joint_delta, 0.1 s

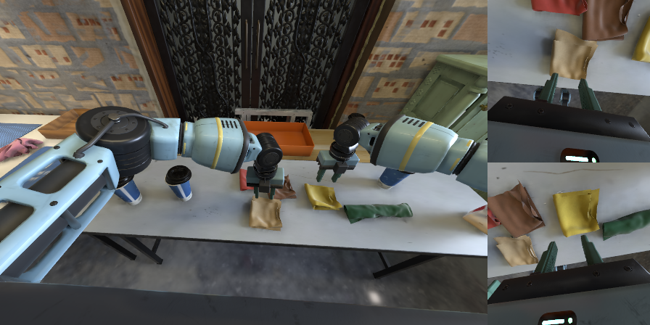R joints 108 41 -103 80 90 -77 38, 565 -286 156, 0 -2 -100, 2 -100 2, 46. L joints 112 2 -110 78 97 -67 70, 487 -51 145, 1 -7 -100, -8 -99 7, 40. Torso joints 461. Base. Head 3 45. Camera 160 4 631, 71 4 -71, 5 -100 0

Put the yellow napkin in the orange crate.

R509463503463503485495500 L526552494551507487498500 T498 B500500500
